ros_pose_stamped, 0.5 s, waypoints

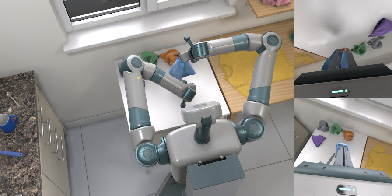R 595 -81 1110, 56 14 -82, 24 -97 0, 4. L 575 -45 899, 74 -1 -67, 13 98 13, 24. Base. Camera -485 254 2536, 52 -5 -85, -22 -97 -8
right_pose: {position: {x: 0.5950, y: -0.0806, z: 1.1096}, orientation: {x: -0.947, y: -0.115, z: -0.299, w: 0.036}}
right_gripper: {position: 0.0038}
left_pose: {position: {x: 0.5754, y: -0.0449, z: 0.8994}, orientation: {x: 0.088, y: 0.910, z: 0.033, w: 0.404}}
left_gripper: {position: 0.0244}
base: {forward: 0.0000, left: 0.0000, turn_left: 0.000}

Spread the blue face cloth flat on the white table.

right_pose: {position: {x: 0.5949, y: -0.0807, z: 1.1097}, orientation: {x: -0.947, y: -0.115, z: -0.299, w: 0.035}}
right_gripper: {position: 0.0039}
left_pose: {position: {x: 0.5754, y: -0.0447, z: 0.8994}, orientation: {x: 0.088, y: 0.910, z: 0.034, w: 0.404}}
left_gripper: {position: 0.0106}
